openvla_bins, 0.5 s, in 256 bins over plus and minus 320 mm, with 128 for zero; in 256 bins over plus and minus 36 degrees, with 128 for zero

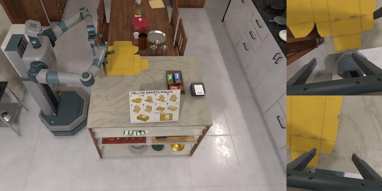R -359 -269 2039, -3 58 82, 4 82 -57, 128. L -491 -462 2149, -3 58 82, 4 82 -57, 128. Base. Camera 1637, 3 -57 -82

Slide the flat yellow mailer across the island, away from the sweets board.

150 126 132 129 150 113 175 132 129 132 128 128 128 175 128 128 128
